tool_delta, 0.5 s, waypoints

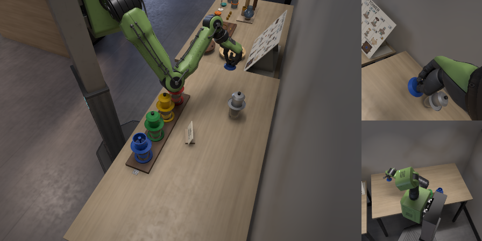R 237 694 936, 0 100 0, 99 0 -10, 5, tips 15 36 124, 24 57 125, 6 57 125, -10 42 56. Base. Camera 900, 0 77 64, 100 0 0

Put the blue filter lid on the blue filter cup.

R508492494500500496495t501508497i499495498m500496498r500499501
